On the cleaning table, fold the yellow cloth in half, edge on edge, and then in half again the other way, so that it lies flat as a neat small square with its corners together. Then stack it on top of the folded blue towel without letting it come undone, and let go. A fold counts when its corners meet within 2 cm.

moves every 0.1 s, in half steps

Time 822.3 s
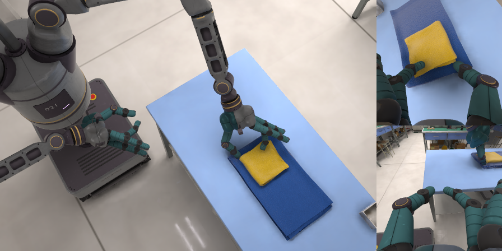C568 R420877406583537543546500411024t500472732i537664707m500525734r463660711e261809309 L552891373535575444406527478089t500560731i537336707m500442735r463340711e478743483

L501502502500500500500t500509501m500497500
L501500502500500500500
L501500502498500501500t500511500m500496500
L501502502t500510500
Lt500509500
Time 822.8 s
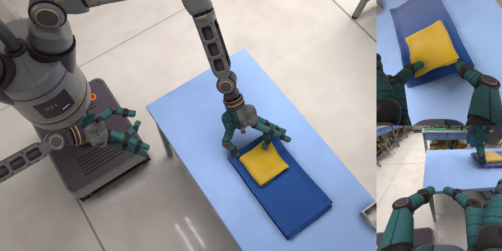C568 R420877406583537543546500411024t500472732i537664707m500525734r463660711e261809309 L553891373533575443406524477098t500565732i537336707m500439735r463340711e478745484

Lt500508501
Lt500507501
Lt500506501
hold
Lt500502500m500503500r500496496
L496504500500500500500t500496500i500505504m500508500r500499499
L497504502498500501500t500492500i500510508m500513499r500504503
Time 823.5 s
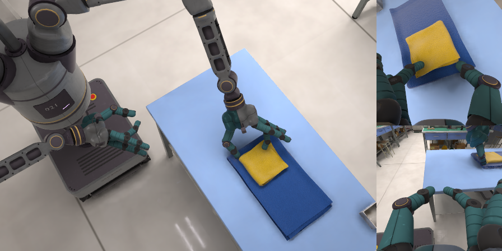C568 R420877406583537543546500411024t500472732i537664707m500525734r463660711e261809309 L553891373532575443405523477099t500567732i537337707m500440735r463341712e478745485

L497504502498502501500t500492500i500510508m500512499r500508507
L499502503t500493500i500508506
L501500502t500498500i500502502m500500499r500499499
L501500502499500498500t500499500i500494496m500496500r500492493
L503500501t500505500i500489492m500487501r500490491
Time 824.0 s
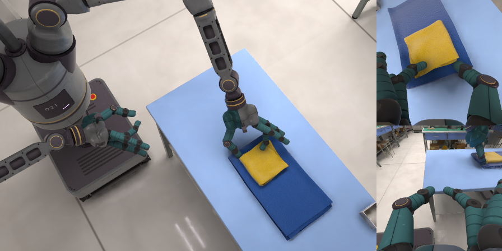C568 R420877406583537543546500411024t500472732i537664707m500525734r463660711e261809309 L553892373530575441405521478084t500560732i537342712m500448733r463345715e478748487

L504498502t500500501i500491492m500493501r500488490
L504498502500498500500t500506500m500489501
L504500502t500511500i500497497m500486500
Lt500513500i500494494m500485500
Lt500512500i500494494m500488500
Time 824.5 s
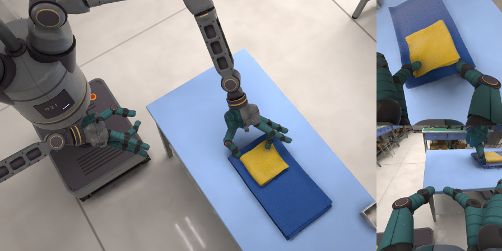C568 R420877406583537543546500411024t500472732i537664707m500525734r463660711e261809309 L554892374530575441405520477111t500569732i537340710m500429734r463335706e478749487

Lt500510500i500494494
Lt500504500i500496496
Lt500495500i500497497m500509500r500502502
L496500500t500488500i500502501m500518499r500507506
L497488502t500483499i500506505m500526498r500512510
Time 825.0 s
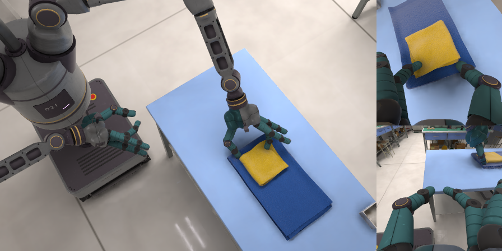C568 R420877406583537543546500411024t500472732i537664707m500525734r463660711e261809309 L554892373530575441405519477099t500565731i537346715m500437734r463340710e478749487

L499474503i500507505r500511509
L499462503t500499500i500500499m500502500r500504503
L497458499t500521502i500489491m500477502r500495496
L502458499500498500500t500534501i500486489m500462502r500489491
L510460497498496501500t500531500m500468500r500490491
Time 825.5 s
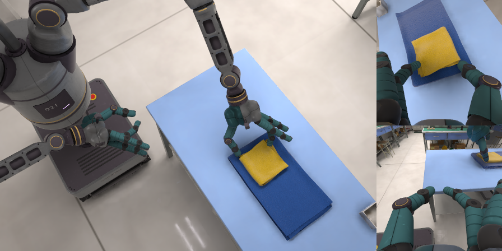C568 R420877406583537543546500411024t500472732i537664707m500525734r463660711e261809309 L555884374531575441405521476117t500574733i537347716m500428735r463341712e477741487

L519470494497492502500
L529480490494488501500i500494494m500493499r500498498
L532490488492486502500i500494494
L533492490492484502500
L528496493496488500500i500493494
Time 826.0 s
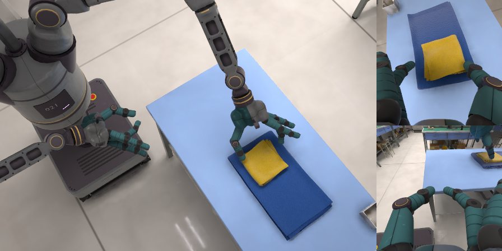C568 R420877406583537543546500411024t500472732i537664707m500525734r463660711e261809309 L564880371536572441408516464153t500592732i537345715m500410734r463336707e477741485

L519504496496492498500i500493494
L505506497
L500500500499498498500i500494494
Li500494494
hold
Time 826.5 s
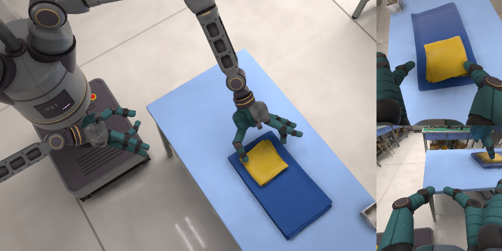C568 R420877406583537543546500411024t500472732i537664707m500525734r463660711e261809309 L566881371538572441409516461154t500592732i537343713m500410734r463336707e478744484

hold
Li500493494
hold
L499494503
hold
hold
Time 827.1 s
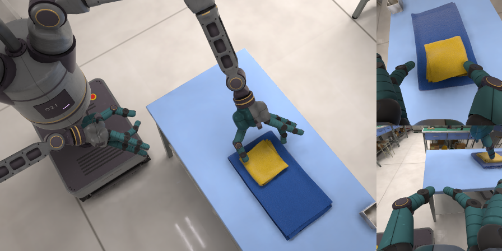C568 R420877406583537543546500411024t500472732i537664707m500525734r463660711e261809309 L566881371538572441409516461154t500592732i537336707m500410734r463336707e478744484

hold
L497500499
L497506499
L497508499
L496508500
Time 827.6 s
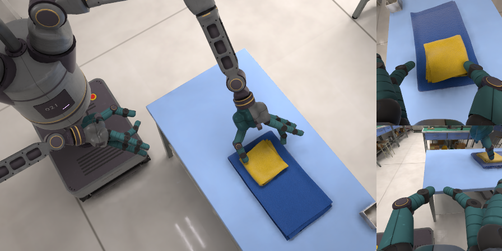C568 R420877406583537543546500411024t500472732i537664707m500525734r463660711e261809309 L566883371538572441409516461154t500592732i537336707m500410734r463336707e478745484

L497506502
L500504504
L506500506
L507498508
L507496508
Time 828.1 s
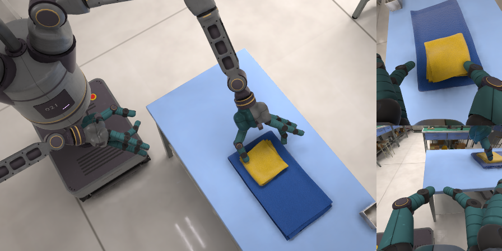C568 R420877406583537543546500411024t500472732i537664707m500525734r463660711e261809309 L567885371538572441409516461154t500592732i537336707m500410734r463336707e478748485

L507496508
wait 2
L498494501
hold
Lt500498500m500502500
L496496500t500496501i500501501m500506501r500502501
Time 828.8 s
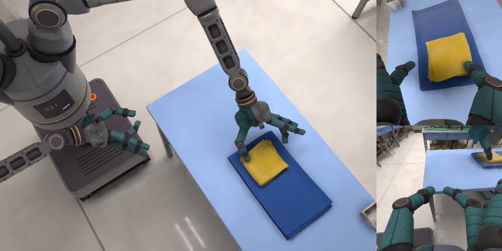C568 R420877406583537543546500411024t500472732i537664707m500525734r463660711e261809309 L568885372538572441409516461153t500592732i537336707m500411734r463336707e478748485

L493496500t500498500i500500499m500503500r500500499
L492496498502498499500t500498500i500501500m500503500r500499500
L492496498t500494501i500503503m500509501r500504504
L491494496t500497500i500495496m500503500r500499500
L492494498502500499500t500497500m500504500
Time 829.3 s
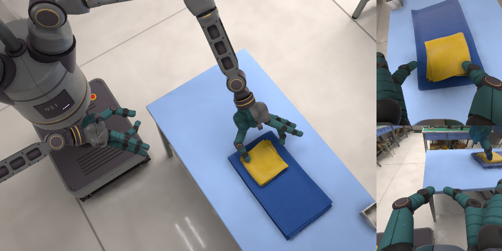C568 R420877406583537543546500411024t500472732i537664707m500525734r463660711e261809309 L567885372539572442410517460140t500587732i537339710m500419735r463337708e478747484

L493496500t500498499
L492496498502500499500t500497500m500504500
L492496498t500496500
L490496499502500499500t500496500m500504500
L490496499t500496500m500503500
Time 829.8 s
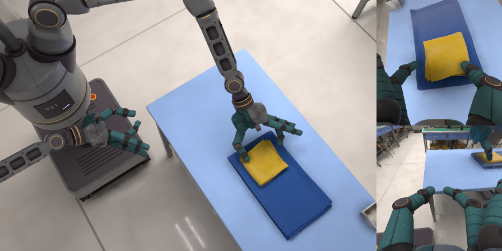C568 R420877406583537543546500411024t500472732i537664707m500525734r463660711e261809309 L565885371539572443410518460132t500583732i537336707m500423735r463335706e478745482

L492496498502500499500t500497500m500504500
L495496499t500497500m500504500
L492494498503498501500t500494500m500504500
L492494498t500496500m500504500
L491494496502500499500t500494500m500504500
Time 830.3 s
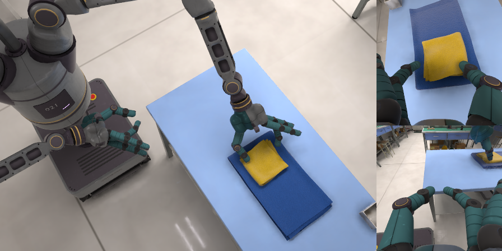C568 R420877406583537543546500411024t500472732i537664707m500525734r463660711e261809309 L564885371540573445410518460121t500577732i537336707m500428735r463335706e478742480

L493496500503500498500t500497500m500504500
L493496500t500495500m500505500
L492496498t500493500m500505500
L492496498502498499500t500498500i500501501m500505500r500501501
L492496498t500494500i500505504m500513499r500505504
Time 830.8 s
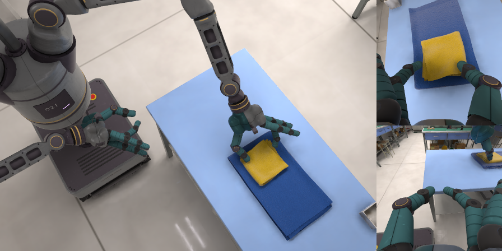C568 R420877406583537543546500411024t500472732i537664707m500525734r463660711e261809309 L563885370541573446411520459109t500571732i537336707m500434735r463336707e478740477

L492494498503500498500t500497500i500500499m500504500r500501500
L491496500t500495500i500499499m500503500r500498498
L492494498t500495500m500501500r500496497
L492496498502498499500t500495500
L492496498t500495500m500505500
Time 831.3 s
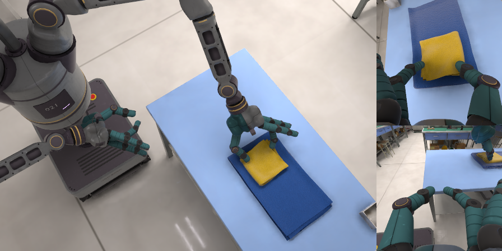C568 R420877406583537543546500411024t500472732i537664707m500525734r463660711e261809309 L561885369542574447411521459095t500565732i537336707m500442734r463336707e478738474

L492496498503498498500t500495500
L493496500t500495500m500505500
L491494496504500500500t500495500
L490496499t500495500m500505500
L492496498503498498500t500495500
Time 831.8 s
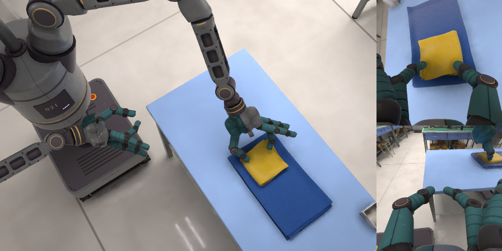C568 R420877406583537543546500411024t500472732i537664707m500525734r463660711e261809309 L560885369543575449412523459084t500559732i537336707m500447735r463337708e477735470

L492496498t500495500m500505500
L492494498503498498500t500495500
L493496500503498498500t500495500m500505500
L491496496503498498500t500495500
L492496498503498498500t500495500m500505500
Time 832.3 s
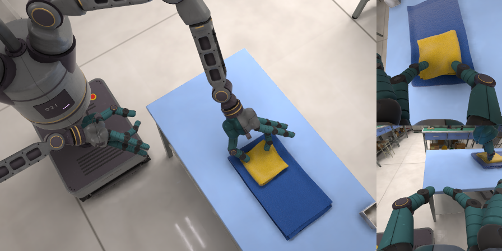C568 R420877406583537543546500411024t500472732i537664707m500525734r463660711e261809309 L558885368545575452413525458070t500552732i537336707m500454735r463337708e476733466

L492494498503498498500t500494500
L492496498503498498500t500494500m500505500
L490498499505498497500t500494500
L489498497t500494500m500505500
L491496496505498497500t500494500
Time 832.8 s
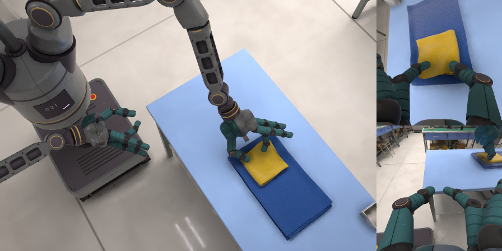C568 R420877406583537543546500411024t500472732i537664707m500525734r463660711e261809309 L556885368547576455414528457055t500544732i537336707m500461735r463337708e475730460

L492496498505498497500t500497499m500504499r500499499
L492494498506498499500t500493498i500506505m500511497r500503502
L492496498506496499500t500495500i500500499m500504500r500499499
L491496496505496497500i500499499m500502501r500497497
L492496498507496496500t500497501m500501502
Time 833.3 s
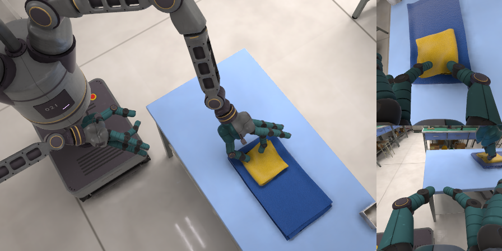C568 R420877406583537543546500411024t500472732i537664707m500525734r463660711e261809309 L555885367550576459416532456043t500538732i537337707m500467734r463340711e473727453

L492494498507496496500t500496500
L491494496509496495500t500498499m500502499r500496496e481486435
L490498499509496495500t500493498i500505505m500509497r500499499e479488431
L491496496509496495500t500495500i500499500m500503500r500495496e478490434
L495496499506496499500t500497501i500499499e485496453
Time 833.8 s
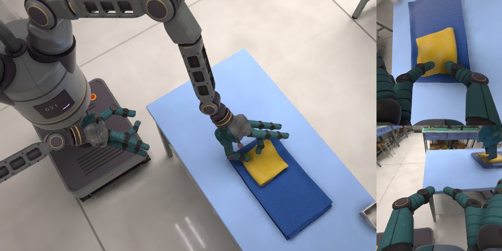C568 R420877406583537543546500411024t500472732i537664707m500525734r463660711e261809309 L553885366554577465418537456030t500532731i537337708m500473734r463339710e470723441

Lt500500501m500500501r500495495
Lt500494498i500502502m500510497r500502501
L496496500502500499500t500499500i500496496m500500501r500499499
L496496500m500497501
Li500496496
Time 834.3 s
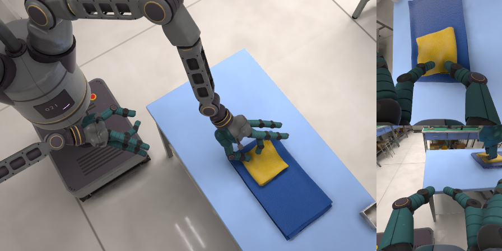C568 R420877406583537543546500411024t500472732i537664707m500525734r463660711e261809309 L553885366554577467419538455028t500530731i537339710m500473734r463336707e468722438

Li500495496
L498498501495500503500
L499500503490502506500i500497497
L501500506487502510500
L503496505487502510500t500501501
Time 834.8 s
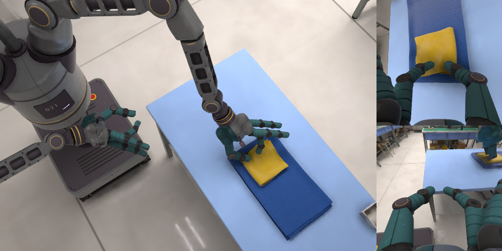C568 R420877406583537543546500411024t500472732i537664707m500525734r463660711e261809309 L553886366550578462417531453030t500530732i537336706m500472735r463336706e471724445

L501496502487502510500
L501496502486502508500t500503501m500498500
L500498504488502507500t500503500
L503496505491500508500
L501496502492500507500t500503500m500499500
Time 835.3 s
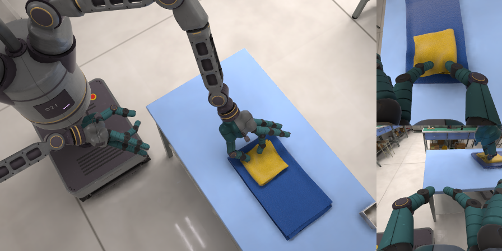C568 R420877406582537543546500411024t500472732i537664707m500525734r463660711e261809309 L554887367545578456415521452034t500533732i537336706m500470735r463336706e475729458

L501496502491500505500t500503500m500498500
L500498504491500505500t500504500
L500498504494500506500m500498500
L501498502494502506500t500503500m500498500
L501496502494500506500t500503500m500498500
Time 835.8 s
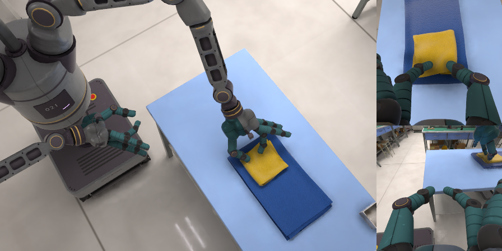C568 R420877406583537543546500411024t500472732i537664707m500525734r463660711e261809309 L555887368540578451414513450041t500537732i537336706m500467735r463336706e476733465

L500496504494500506500t500503500m500498500
L500496504495500503500
L501496502497500502500
hold
Lt500500499
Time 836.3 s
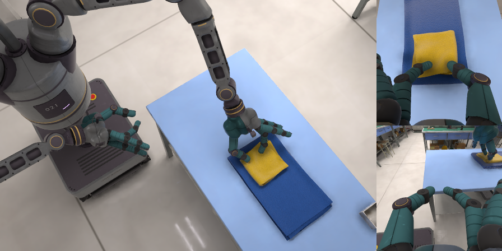C568 R420877406583537543546500411024t500472732i537664707m500525734r463660711e261809309 L555887367538577449414509450045t500539732i537336706m500466735r463336706e477735469

Lt500499500
L497496502t500499500
Lt500498500
hold
L496496500
hold
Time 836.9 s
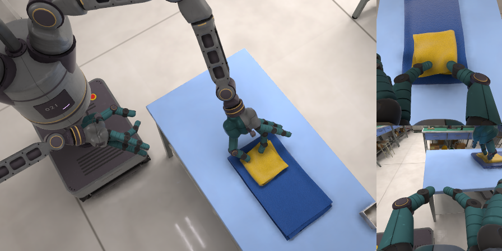C568 R420877406583537543546500411024t500472732i537664707m500525734r463660711e261809309 L555887368538577449414509450043t500537732i537336706m500466735r463336706e477736470

Lt500499500
hold
Lt500499500
L498498501498500501500
L498498501496500505500
L501498502495500507500
L502496503
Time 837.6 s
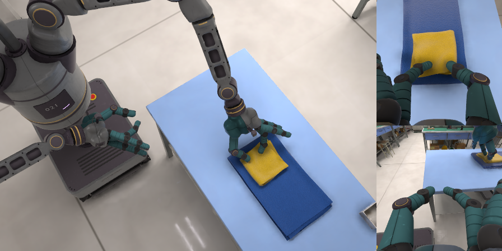C568 R420877406583537543546500411024t500472732i537664707m500525734r463660711e261809309 L555888368535577447414505450042t500536732i537336706m500466735r463336706e478737472

L502496503
L504496502
L506496503
L507496505
L506494503
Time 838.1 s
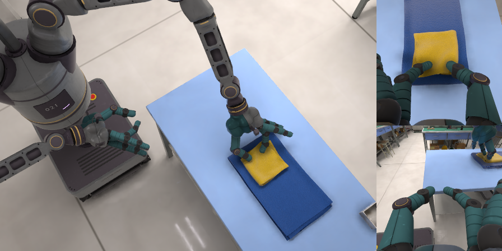C568 R420877406583537543546500411024t500472732i537664707m500525734r463660711e261809309 L557888368535577447414504450042t500536732i537336706m500466735r463336706e478739472

L506494503
hold
L501496502
Lt500500501
hold
hold
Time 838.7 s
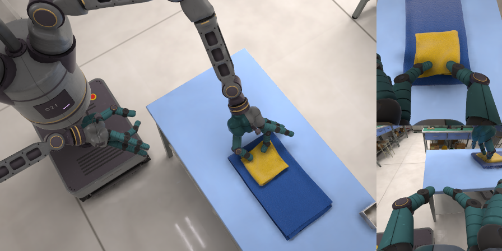C568 R420877406583537543546500411024t500472732i537664707m500525734r463660711e261809309 L558888369535577447414504450042t500537732i537336706m500466735r463336706e478739473

L501494502498502501500t500502500m500498500
L504494502
L505496504500502500500t500505500m500496500
L501496502500502500500t500503500m500499500
L502496503500502500500t500505499m500496500
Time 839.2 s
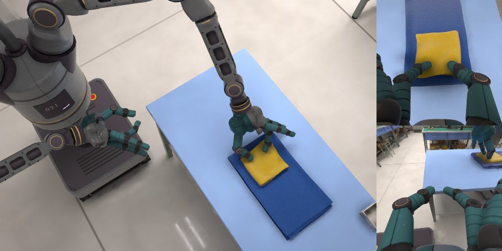C568 R420877406583537543546500411024t500472732i537664707m500525734r463660711e261809309 L560888369533577446413504451048t500540733i537336706m500463735r463336706e478740474

L503496505500502500500m500498500
L504496502t500506499m500495500
L503496501498502501500m500497500
L501496502t500505500m500495500
L502496503499502498500m500496500
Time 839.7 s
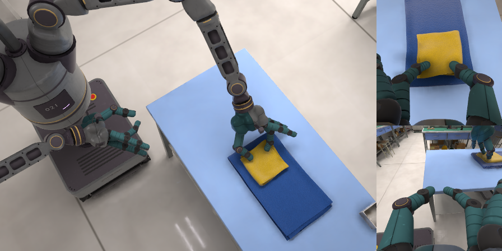C568 R420877406583537543546500411024t500472732i537664707m500525734r463660711e261809309 L561888370532577445412503453059t500547731i537336706m500459735r463336706e478742475

L503494501499502498500t500504500m500495500
L504494502500502500500t500504500m500494500
L504494502t500505500m500494500
L504496502500502500500
Lt500500501
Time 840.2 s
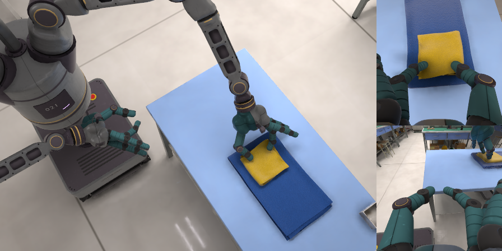C568 R420877406583537543546500411024t500472732i537664707m500525734r463660711e261809309 L562888370531577445411503454071t500551731i537336706m500452735r463336706e479743476

Lm500501499
L497494502t500494499i500505504m500510498r500505504
Lt500489498i500510508m500517497r500510508
Lt500488497i500510508m500518496r500510508
Lt500492499i500510508m500510499r500510508
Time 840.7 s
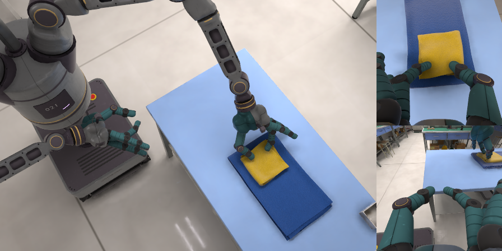C568 R420877406583537543546500411024t500472732i537664707m500525734r463660711e261809309 L562888370530577444411503455054t500545731i537342712m500463732r463342712e479743476

Lt500495500i500510507m500503501r500510507
Lt500498501i500511507m500498502r500511507
Li500511507r500511507
Lt500499501i500510506m500499501r500511506
Lt500500501i500504503m500498501r500504503
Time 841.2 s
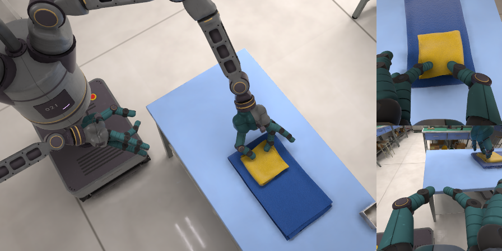C568 R420877406583537543546500411024t500472732i537664707m500525734r463660711e261809309 L562888370530577444411503455043t500539731i537358723m500468733r463358723e479743476

Li500496498r500496498
Li500491495r500490494
Li500489493m500499501r500489493
Li500490493r500490493
L498494501i500492494m500499501r500492494
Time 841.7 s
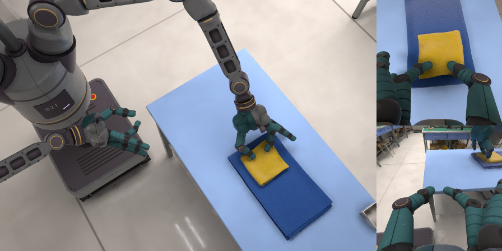C568 R420877406583537543546500411024t500472732i537664707m500525734r463660711e261809309 L562888370531577444411503455044t500540732i537350718m500467734r463350718e479743476

L498488501i500494495r500494495
L498482501i500495496r500495496
L500476500t500499500i500496497r500496497
L498478501t500503501i500497498m500496501r500497498
L497484499t500521503i500496497m500477503r500496497
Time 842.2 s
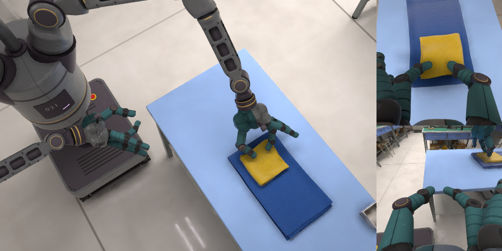C568 R420877406583537543546500411024t500472732i537664707m500525734r463660711e261809309 L563884371531577445411503455046t500540732i537342711m500465735r463342711e478740476

L497490499499502498500t500544502i500495496m500454502r500495496
Lt500546499i500495496m500450499r500495496
L499492503500500496500t500536497
L499492503500500496500
L498490501500502496500
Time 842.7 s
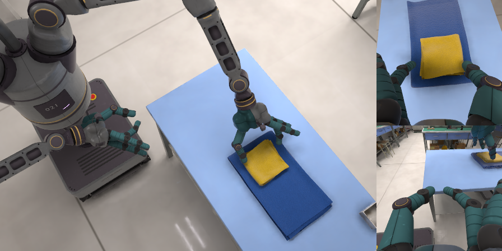C568 R420877406583537543546500411024t500472732i537664707m500525734r463660711e261809309 L563883370532577444411505455147t500588733i537337708m500413735r463336706e478740477

L501490502
L501490502498502497500
L500490500498502497500t500501500
L498490501500502496500
L498490501
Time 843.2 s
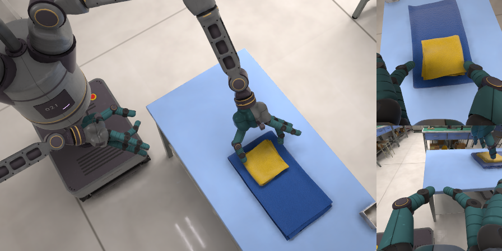C568 R420877406583537543546500411024t500472732i537664707m500525734r463660711e261809309 L564882371534575443410508457154t500592732i537337708m500410735r463336707e478740479

L498490501498502497500
L501492502498502497500
L501492502500502496500
L500490500
L498490501500500496500
